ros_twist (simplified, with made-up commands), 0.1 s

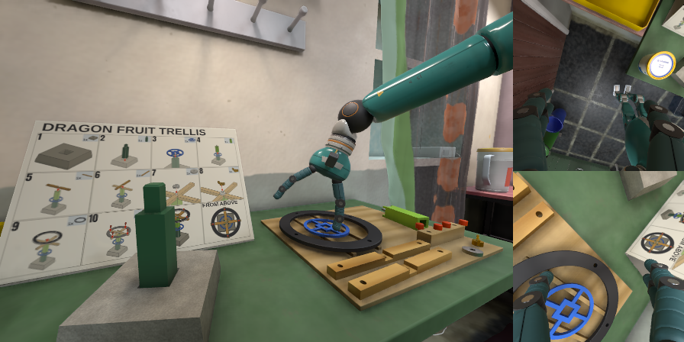R 436 -432 96, 28 35 -90, 79 45 42, 126, tips 0 -75 145, 12 73 147, -12 73 147. L 443 417 428, 0 0 -100, 0 -100 0, 126, tips 0 75 145, 12 -74 147, -12 -74 147. Base. Head -40 6. Camera 178 -59 229, 76 -64 -10, -64 -76 0

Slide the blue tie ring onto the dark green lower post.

right_twist: {linear: {x: 0.002, y: -0.118, z: -0.024}, angular: {x: -0.52, y: 0.14, z: 0.47}}
right_gripper: {position: 0.126}
right_thumb: {thumb_x: 0.000, thumb_y: 0.000, thumb_z: 0.000}
right_index: {index_x: 0.000, index_y: 0.000, index_z: 0.000}
right_middle: {middle_x: 0.000, middle_y: 0.000, middle_z: 0.000}
left_twist: {linear: {x: 0.000, y: 0.000, z: 0.000}, angular: {x: 0.00, y: 0.00, z: 0.00}}
left_gripper: {position: 0.126}
left_thumb: {thumb_x: 0.000, thumb_y: 0.000, thumb_z: 0.000}
left_index: {index_x: 0.000, index_y: 0.000, index_z: 0.000}
left_middle: {middle_x: 0.000, middle_y: 0.000, middle_z: 0.000}
cmd_vel: {linear: {x: 0.000, y: 0.000}, angular: {z: 0.00}}
head: {pan: 0.00, tilt: 0.00}
